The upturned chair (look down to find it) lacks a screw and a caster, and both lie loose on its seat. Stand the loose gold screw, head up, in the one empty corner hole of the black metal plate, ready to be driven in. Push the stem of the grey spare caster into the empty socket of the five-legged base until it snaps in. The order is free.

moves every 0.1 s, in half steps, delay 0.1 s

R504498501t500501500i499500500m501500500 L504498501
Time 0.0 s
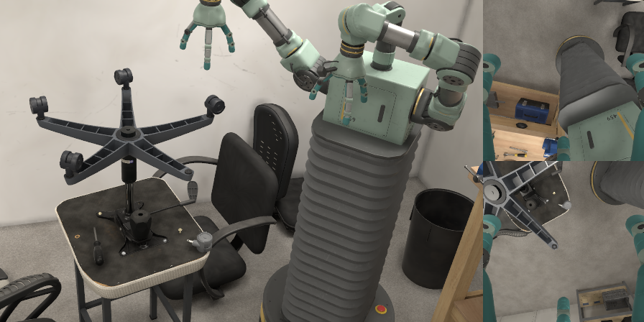C534 R488694667500600500588500453142t500418647i571541647m429541647e511664728 L581702621500600500412500547142t500582647i571459647m429459647e648662611

R502500512496500500500t500509500i492496500m508496500
R498504525492502499500t500512500i490494500m510494500
R491510555483504500500t500511500i491494500m509494500
R482518588473506498500t500508499i491495499m509495499
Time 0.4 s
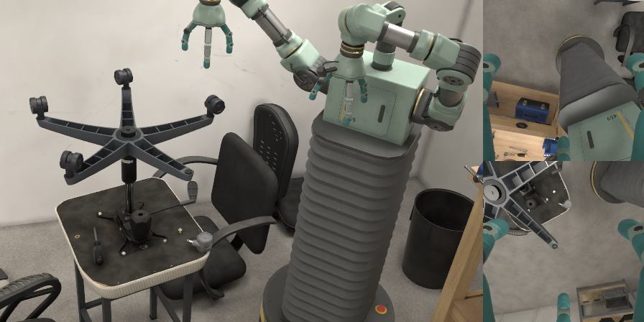C534 R488695670500600496588498452124t500430647i561535647m439535647e509667733 L581703621500600500412500547142t500582647i571459647m429459647e648662611

R473526616463508496500t500506500i497498500m503498500
R468530634457510495500t500505500i497498500m503498500
R471532631458510496500t500502502i489494501m511494501e466640628
R477528610465508497500t500497500i499499500m501499500e473630595
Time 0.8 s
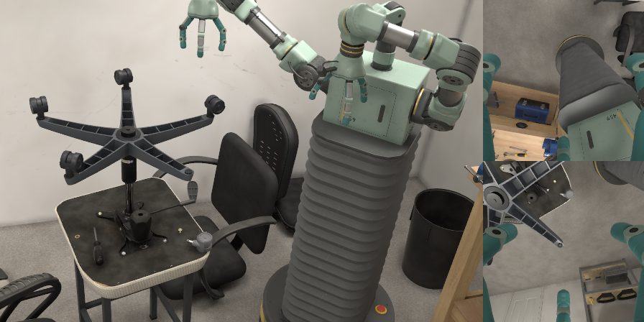C534 R482699690501596473585485449110t500436647i554531647m446531647e503685757 L580702621500600500412500547142t500582647i571459647m429459647e648662611

R482524588471506497500t500502500i495497500m505497500
R485520576475506498500t500520499i478487498m522487498
R487518570477506497500t500504500i496498500m504498500
R488516566481506499500t500496499i508505499m492505499
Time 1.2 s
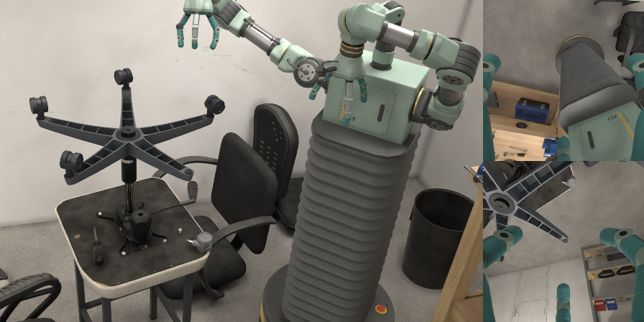C534 R479703702502591459583476450083t500446647i541524647m459524647e501700766 L581703621500600500412500547142t500582647i571459647m429459647e648662611

R488514562481504499500
R489512560483504500500e512548535
R489512558483504500500e520540541
R489512558483504500500e527534545
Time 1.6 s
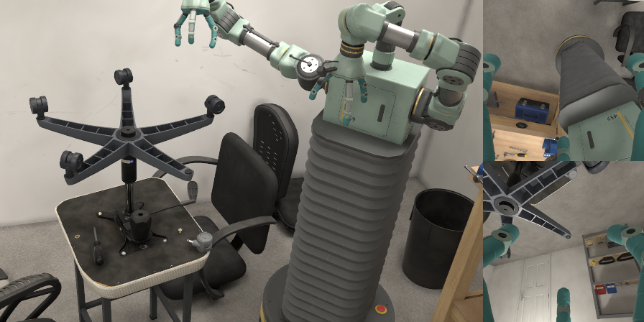C534 R476706713501585448581469451109t500437647i554531646m446531646e502713774 L581702621500600500412500547142t500582647i571459647m429459647e648662611

R487516570479506498500e538536556
R483522584474506496500e552538568
R482524588471506497500e555536567
R485520576475506497500e549530554
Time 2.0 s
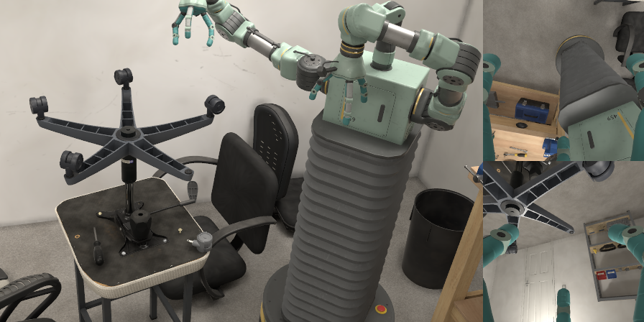C534 R473709725501577436579461453109t500437646i554531646m446531646e510719784 L581702621500600500412500547142t500582647i571459647m429459647e648662611

R492514553483504500500
R497506529
hold
hold
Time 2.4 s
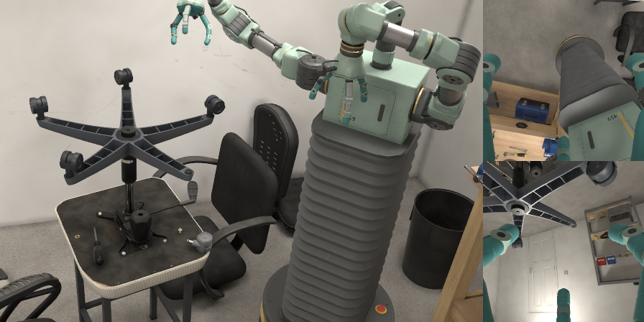C534 R471711732500572430578457455109t500437646i554531646m446531646e514722789 L581702621500600500412500547142t500582647i571459647m429459647e648662611

hold
hold
hold
hold
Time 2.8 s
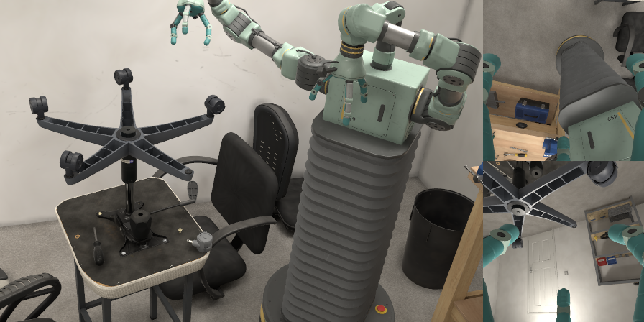C534 R471711732500572431578457455109t500437646i554531646m446531646e514722789 L581703621500600500412500547142t500582647i571459647m429459647e648662611

R504496501
R506494500
R506492500
hold
